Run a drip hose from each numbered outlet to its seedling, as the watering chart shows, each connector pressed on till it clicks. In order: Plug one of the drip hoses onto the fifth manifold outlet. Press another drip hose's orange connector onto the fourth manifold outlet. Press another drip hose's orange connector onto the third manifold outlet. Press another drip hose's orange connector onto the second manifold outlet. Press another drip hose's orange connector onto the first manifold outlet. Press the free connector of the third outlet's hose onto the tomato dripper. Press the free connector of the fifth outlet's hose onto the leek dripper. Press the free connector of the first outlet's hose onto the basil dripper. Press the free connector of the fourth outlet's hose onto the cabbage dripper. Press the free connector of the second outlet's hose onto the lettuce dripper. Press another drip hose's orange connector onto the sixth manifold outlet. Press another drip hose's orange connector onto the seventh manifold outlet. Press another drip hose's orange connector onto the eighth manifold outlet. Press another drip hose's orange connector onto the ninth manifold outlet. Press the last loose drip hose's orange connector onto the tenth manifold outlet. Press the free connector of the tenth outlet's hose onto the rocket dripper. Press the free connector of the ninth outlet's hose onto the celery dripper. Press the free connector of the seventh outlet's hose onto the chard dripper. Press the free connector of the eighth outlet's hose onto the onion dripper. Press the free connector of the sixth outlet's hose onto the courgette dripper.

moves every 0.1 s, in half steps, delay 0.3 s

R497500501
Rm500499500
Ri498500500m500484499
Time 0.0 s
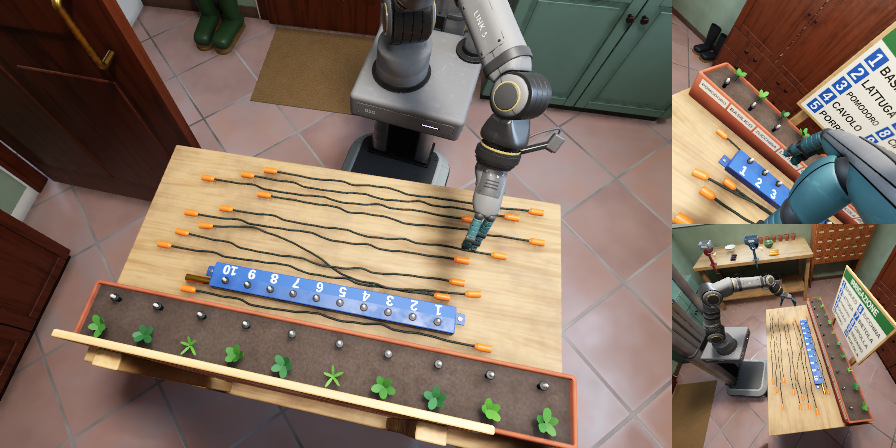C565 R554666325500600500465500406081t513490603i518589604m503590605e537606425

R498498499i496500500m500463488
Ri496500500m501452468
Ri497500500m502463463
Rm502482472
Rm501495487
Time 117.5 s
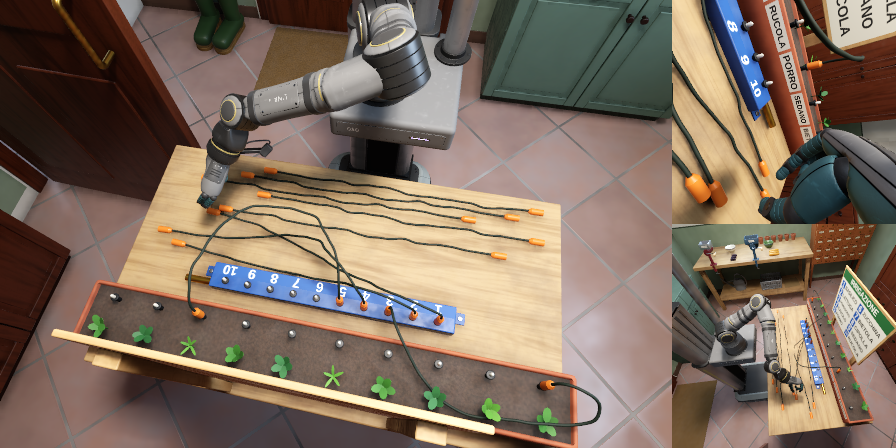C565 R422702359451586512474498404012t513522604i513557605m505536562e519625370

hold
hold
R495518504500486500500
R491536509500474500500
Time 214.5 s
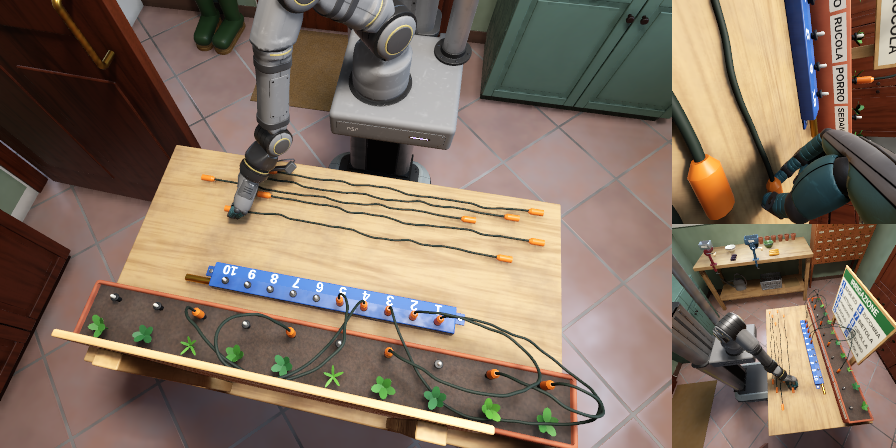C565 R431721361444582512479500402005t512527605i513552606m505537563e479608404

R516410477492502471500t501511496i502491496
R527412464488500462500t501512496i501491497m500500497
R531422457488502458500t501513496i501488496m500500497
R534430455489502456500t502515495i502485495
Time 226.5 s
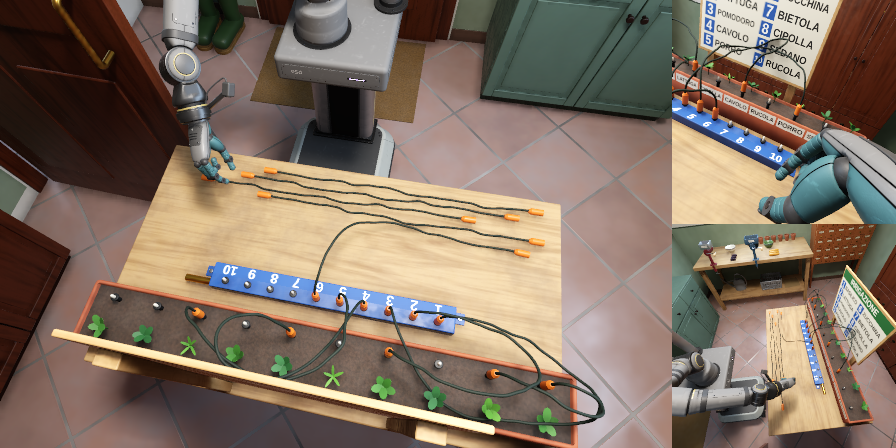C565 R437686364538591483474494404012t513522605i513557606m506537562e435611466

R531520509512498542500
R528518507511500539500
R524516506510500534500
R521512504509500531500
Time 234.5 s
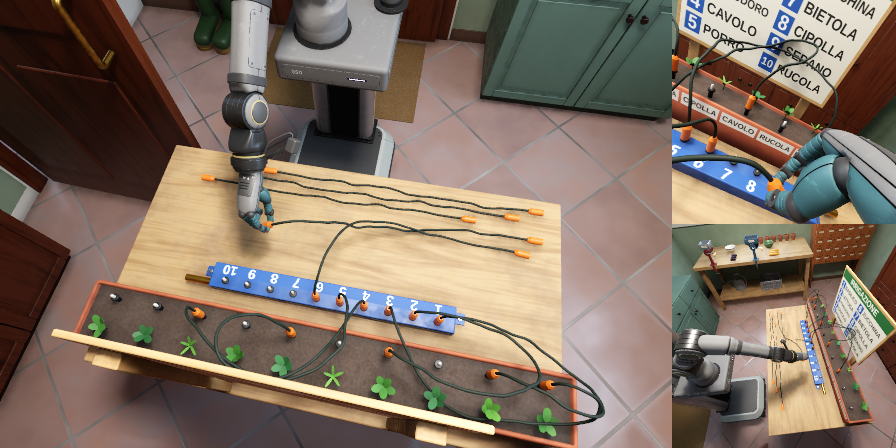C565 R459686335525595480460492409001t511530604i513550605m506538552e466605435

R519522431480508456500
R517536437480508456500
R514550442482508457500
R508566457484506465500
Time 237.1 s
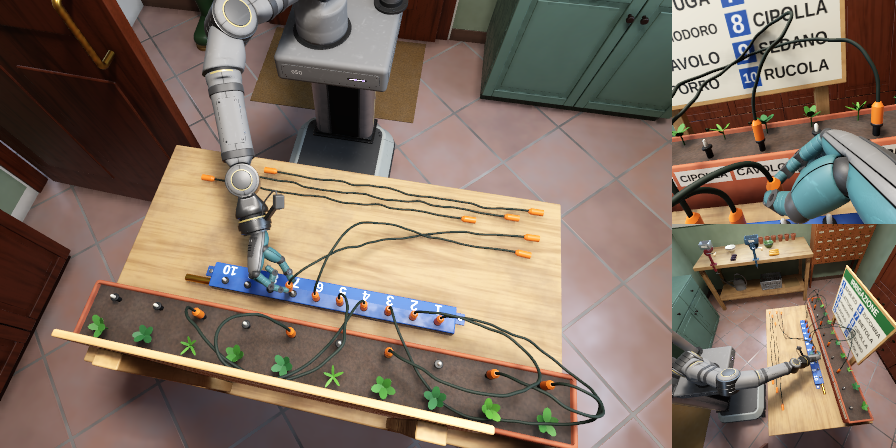C565 R468699309569557455447497415002t513529604i513551605m506538552e443645425

hold
hold
hold
hold
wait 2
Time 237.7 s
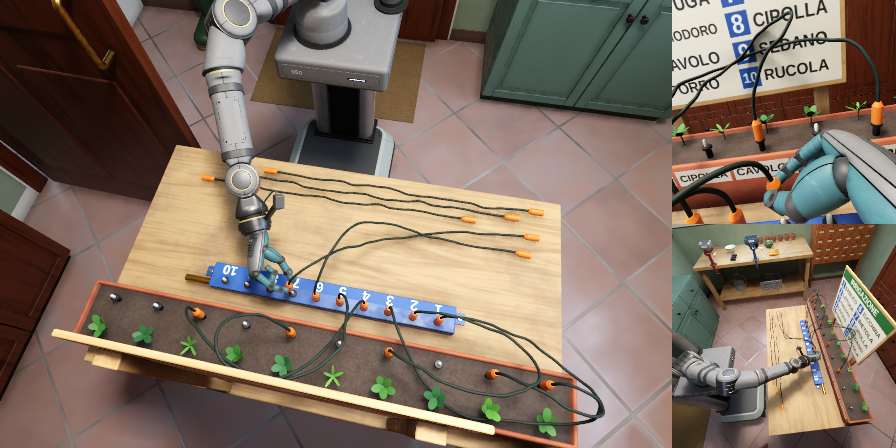C565 R468699309569557455447497415002t513529604i513551605m506538552e443645425

hold
hold
hold
hold
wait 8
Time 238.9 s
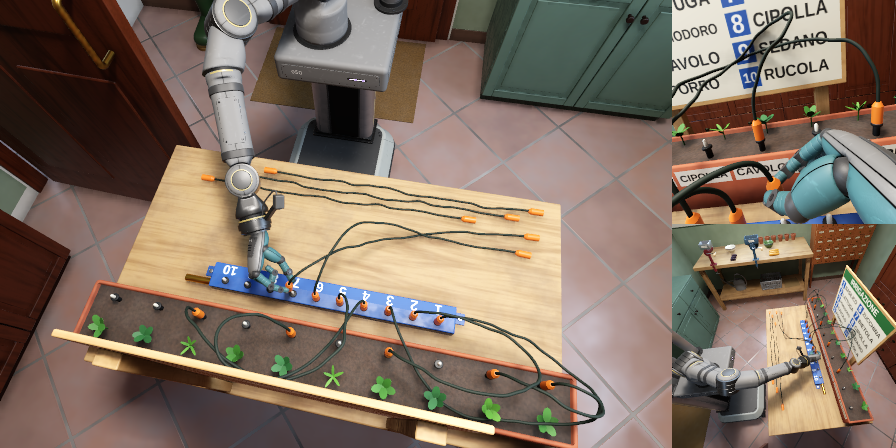C565 R468699309569557455447497415002t513529604i513551605m506538552e443645425

hold
hold
hold
hold
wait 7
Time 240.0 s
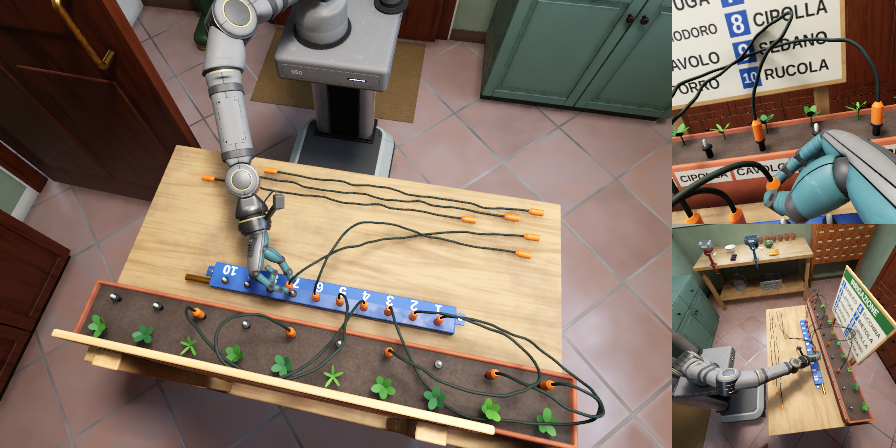C565 R468699309569557455447497415002t513529604i513551605m506538552e443645425

hold
R498510499500498487500
R496520500500498478500
R496532500500498478500
R496534503
R499530502
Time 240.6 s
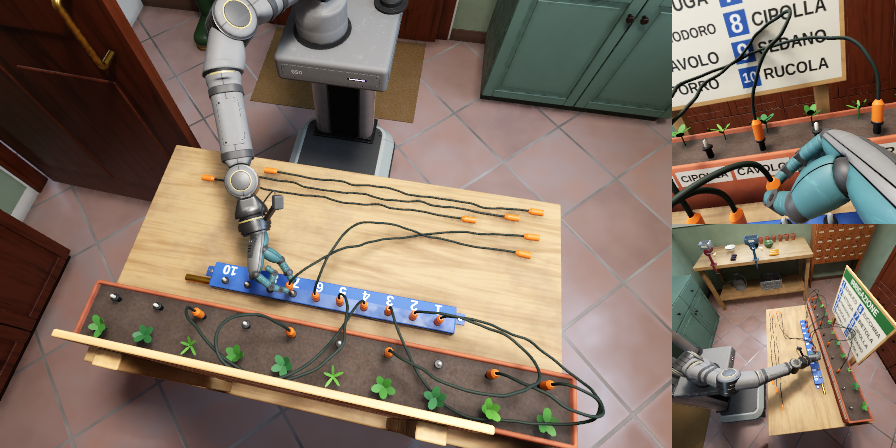C565 R468700308571555456447499415002t513529604i513551605m506538552e443646425

R499524502
hold
hold
R500502500
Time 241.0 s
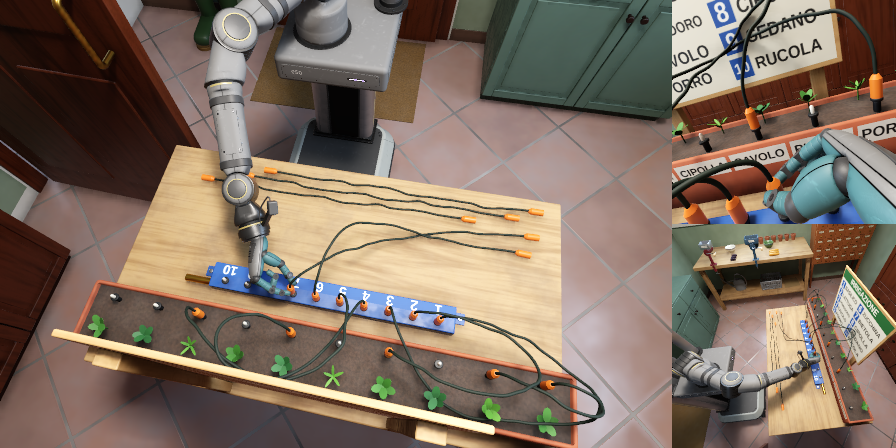C565 R467705309575549456448503415002t513529604i513551605m506538552e442653425

hold
hold
Ri502489496
Rt500512496i502487495
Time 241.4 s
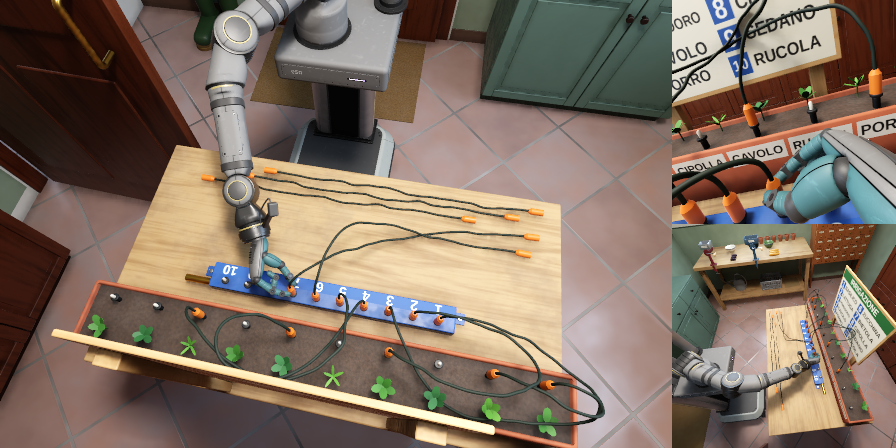C565 R467706309575549456448503415002t513529604i513551605m506538552e442655425

R500502500t501517494i503483493m500500501
R501512503494500504500t503525489i505475488
R502522505487500507500t504529486i506472485
R501530507484500510500t503530484i506470483
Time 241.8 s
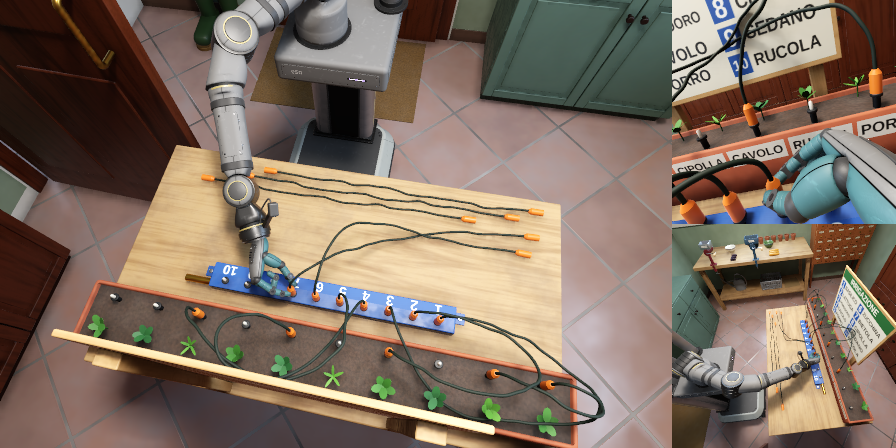C565 R467707309575549456448503415002t513529604i513550605m506538552e442655425

R502534505486500509500
R501532503492500507500
R502526501498500504500t501529485
R501512498508500497500
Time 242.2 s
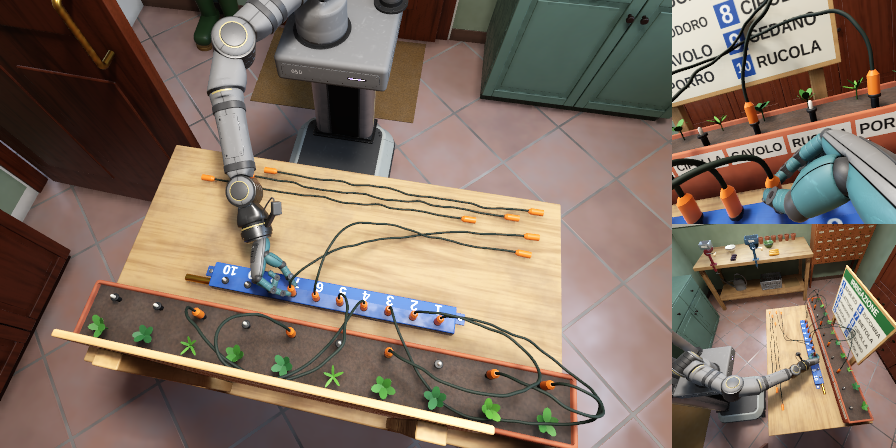C565 R467708309574549453448497415001t515530604i514550605m506538553e440660427

R502502496515500492500
R500500496515500492500
hold
hold
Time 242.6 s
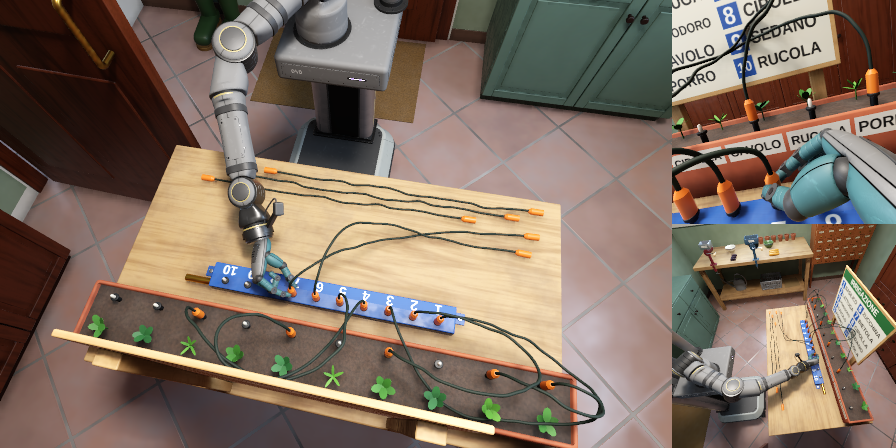C565 R467710309573548452448494415000t517532603i514551605m506538553e440664428

Rt502529485m500500499
R500504500
hold
hold
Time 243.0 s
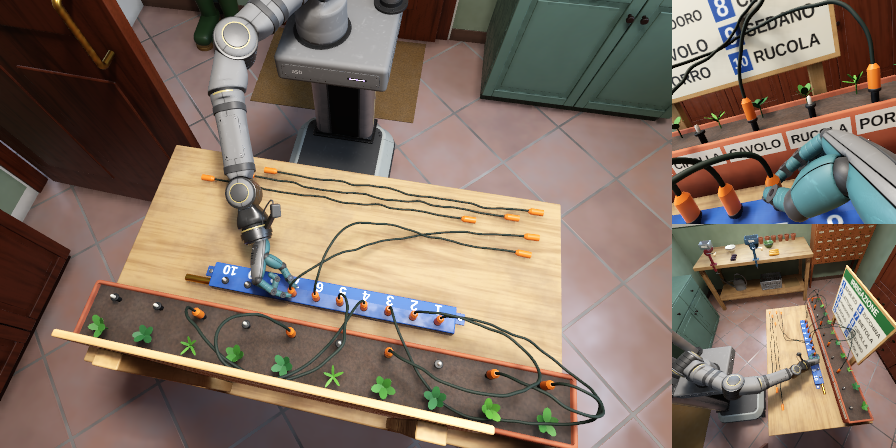C565 R467709309574549454448500415000t515531604i514551605m506538553e441660426

hold
Rt502523489i504476488
Rt500508497i501491497
Rt500499500i500501500
Rt500499500
Rt500498500i500501500
Rt499498500i500502500
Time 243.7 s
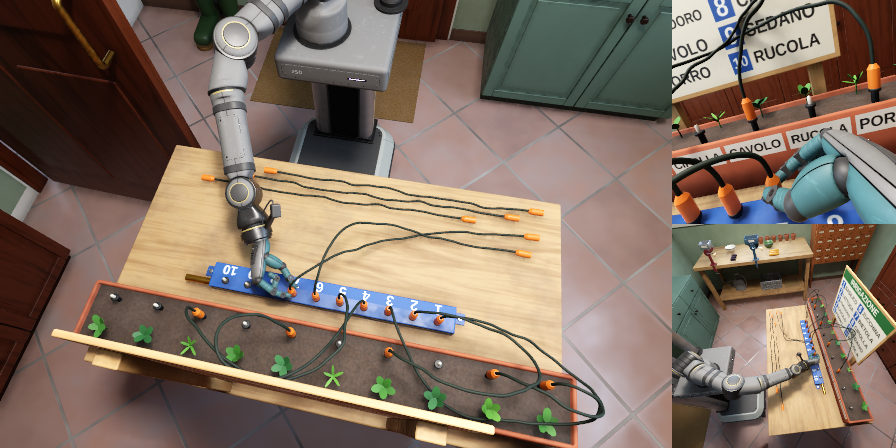C565 R467709309574549454447500415001t515530604i514552605m506538552e441659426

Rt499494500i500504500m500500502
Rt498494500i500505499m500499505
Ri499502500m500498506
Rt498498501m500499506
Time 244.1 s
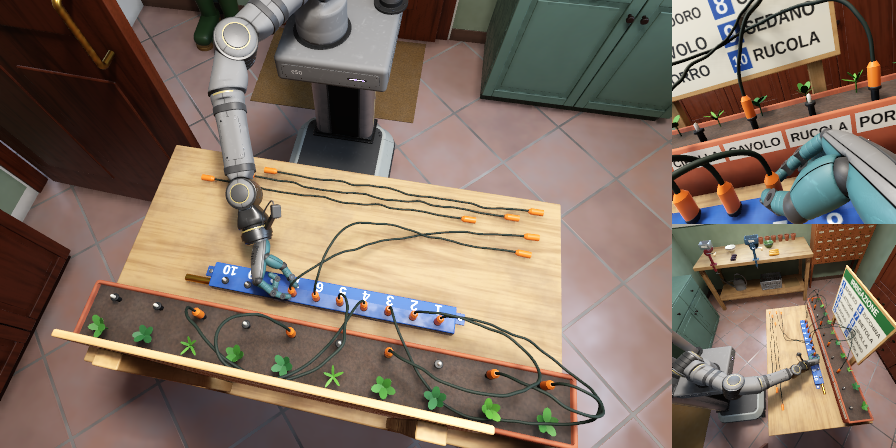C565 R467710309574549454447500415005t516528604i514554606m506538552e442660426

R499498502m499500505
Rm500500502
R497498501t499500500m500500502
R497498501m500500502
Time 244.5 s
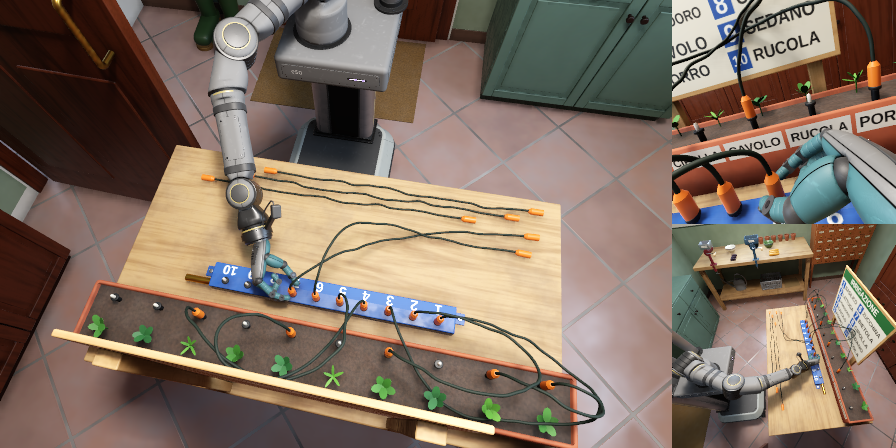C565 R467710309574549454447500415012t514522604i513557606m506536559e442660426

R494496504
R477484515499500502500
R456468529501500503500
R438452542503498508500
R432440553507498513500
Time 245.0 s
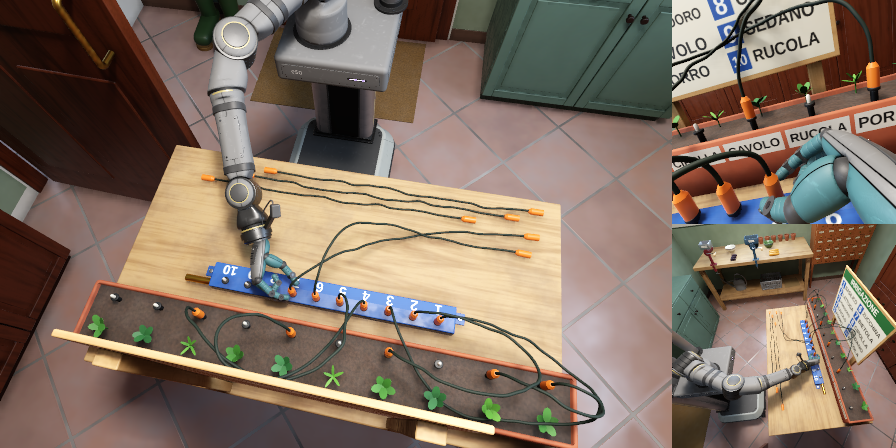C565 R467710309574549454447500415011t513522605i513557606m505536562e441659426

R434426563511496523500
R438418572513494531500
R442418578517494538500
R445426582519492541500
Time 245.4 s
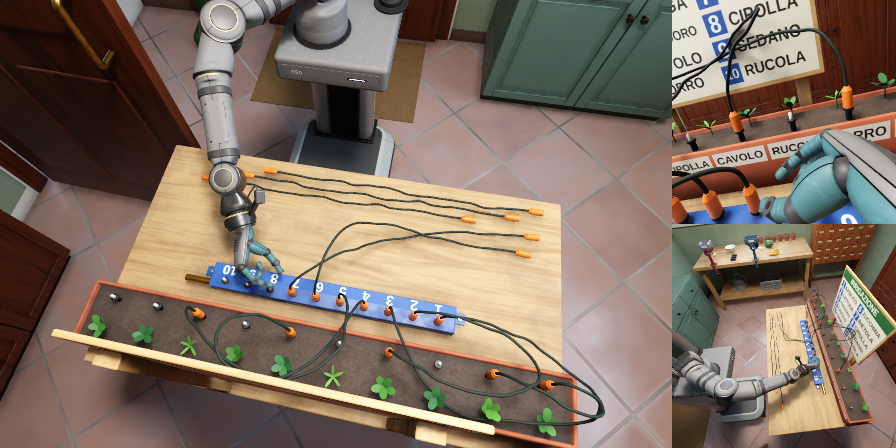C565 R458703315572553455448499415012t513522605i513557606m505536562e435651432

R448438579520492544500
R453452579520492544500
R457464575518492543500
R462476575518492543500
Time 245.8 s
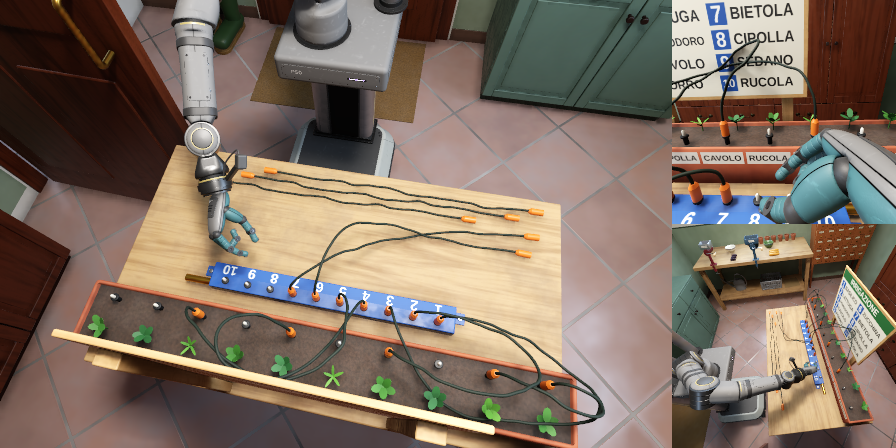C565 R447690328561570462451496413012t513522605i513557606m505536562e435627440

R464486571518492543500
R465492572520494544500
R468496571520494544500
R468498571520494544500
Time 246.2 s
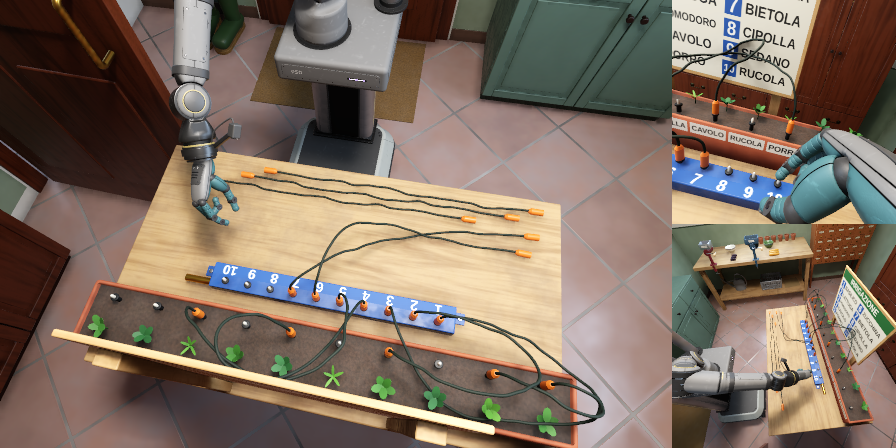C565 R439684342542587473456493410012t513522605i513557606m505536562e443611447

R469502569520492544500
R470508568520492544500
R469512565520492544500
R469518565518492543500
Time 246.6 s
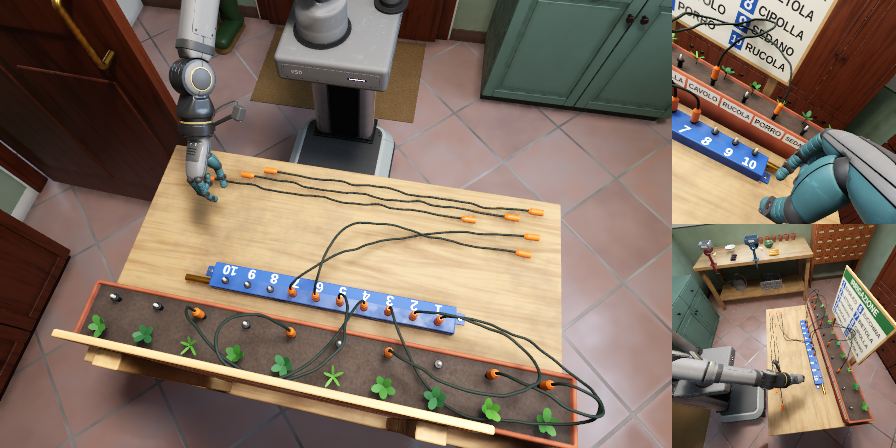C565 R432683355519597484461492408012t513522605i513557606m505536562e453601451

R470526563518494543500
R472536560518494543500
R474544554518494543500
R474550550519492541500
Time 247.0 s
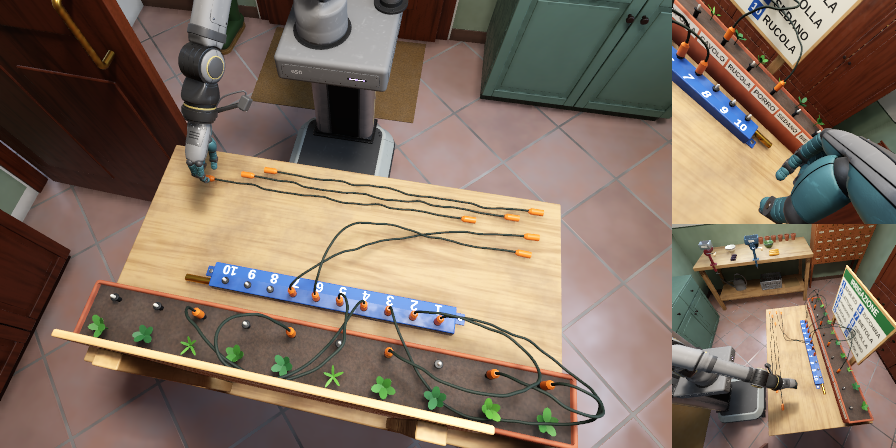C565 R426685366493600495468493406012t513522605i513557606m505536562e463596453

R477562545519492541500
R478574538517494542500
R484582528516494540500
R487582516513496536500
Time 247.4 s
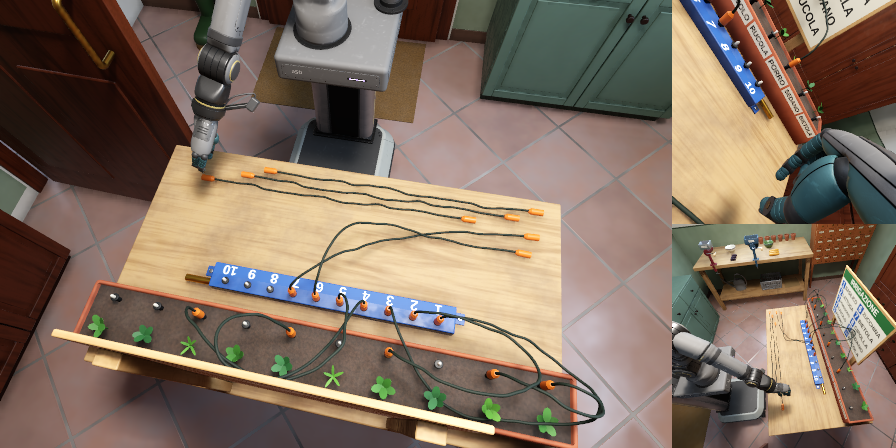C565 R421693377469595505473496404012t513522605i513557606m505536562e474595447

R495560506
R496534503
hold
hold
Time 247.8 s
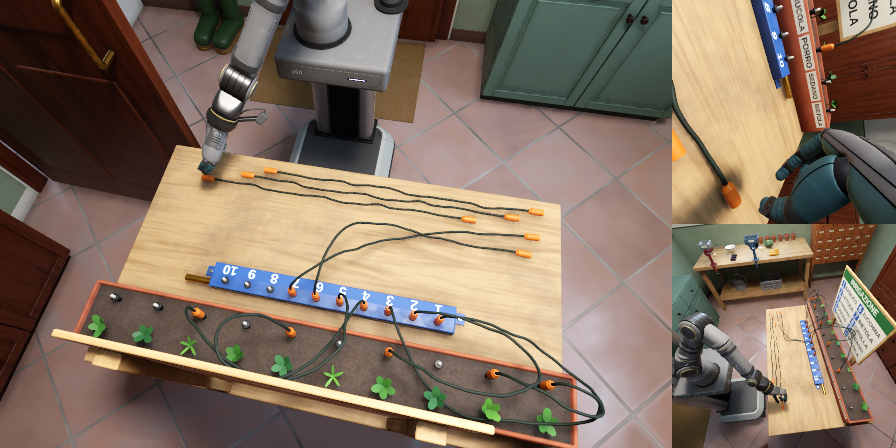C565 R417706382448585512477499403012t513522605i513557606m505536562e487605431

R500502500
R500502500
R497518501502498501500
R493534501
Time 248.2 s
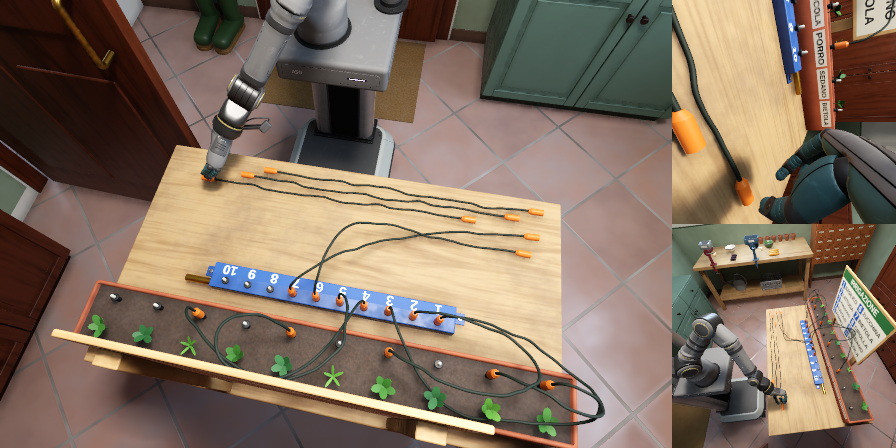C565 R417710383444582513477500403012t513522605i513557606m505536562e491610427

R490546502500496500500
R488546501
R490540502
R492534503
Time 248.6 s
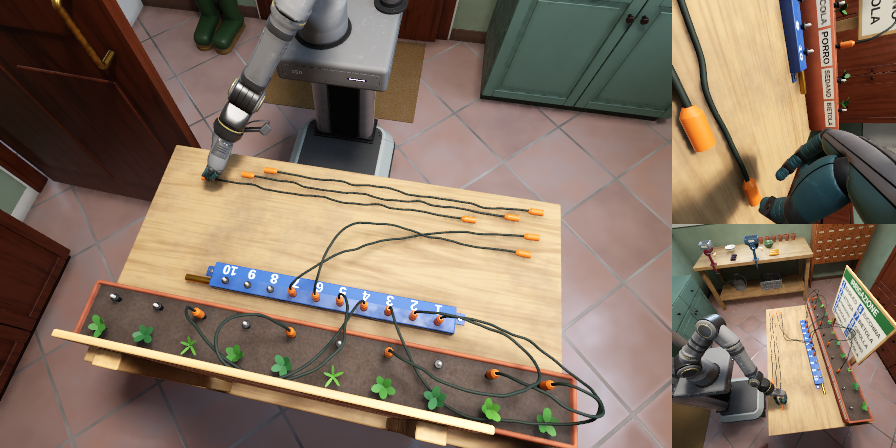C565 R416713383444582513478500402012t513522605i513557606m505536562e490612425

R496522500
R497512501
hold
Rt501500500
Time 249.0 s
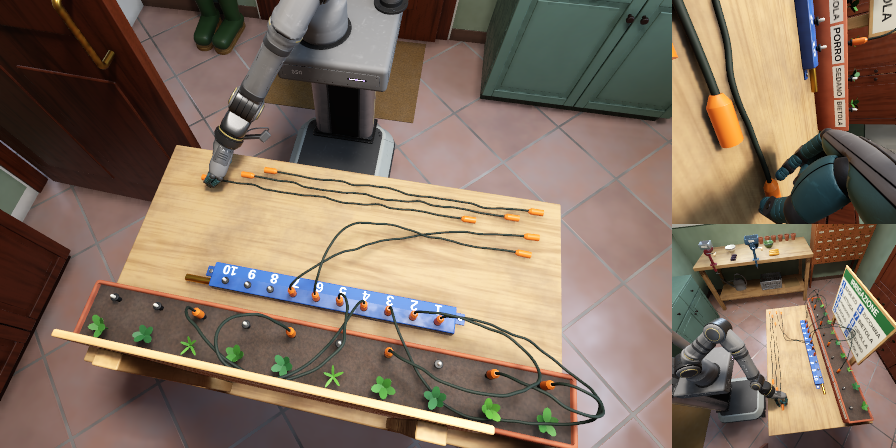C565 R415720383444582512479500402012t513522605i513557606m505536562e488617421

hold
Rt501503500i500497500
Rt501505500i501495500
R497502501i501494500
Rt501506500i501493500
R496502503t501505500i501492500
Rt500505500i501492499
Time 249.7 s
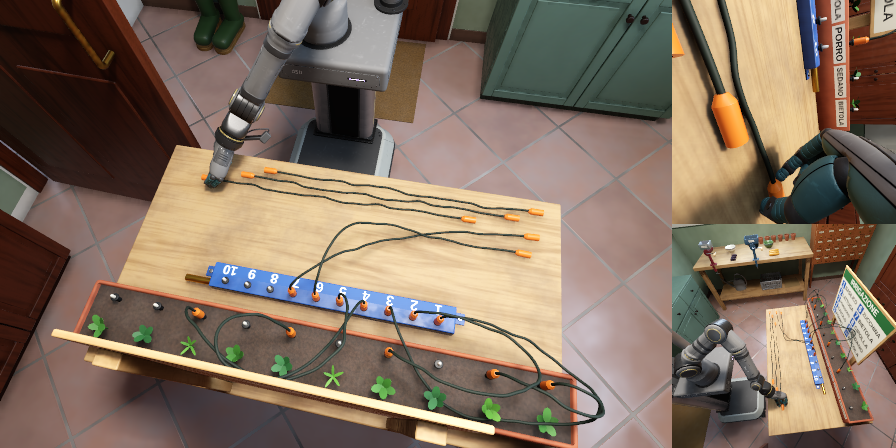C565 R415721383444582512479500402010t512523605i512556606m505536562e488618420

R496500503t500502500i501494499
R496478503501500498500t501508497i502488496m500500499
R497450501498502495500t502516494i503481493m500500497
R504422488495504484500t503520492i504479491
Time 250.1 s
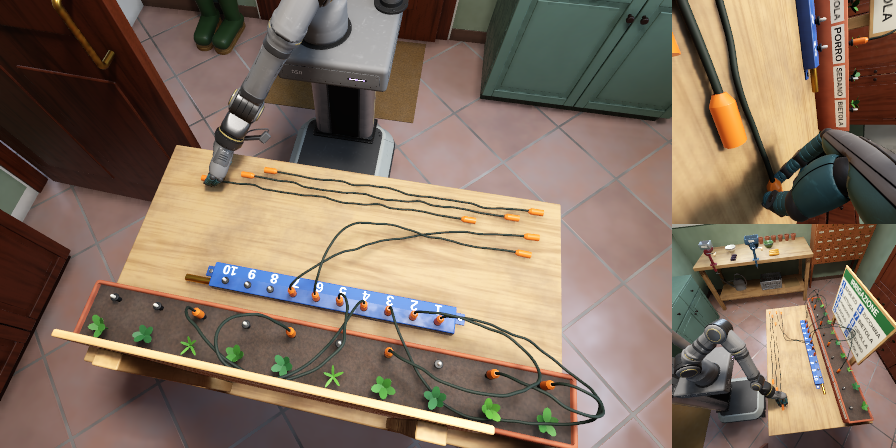C565 R415720383444582511479499402003t512528605i513552607m505536562e488618421

R514410473490506472500t502514495i503486495m500500497
R522410457485506463500t501510496i502489496m500500497
R526414446482506460500t501512496i502487495
R528420440482506460500t502515495i502485494m500500497
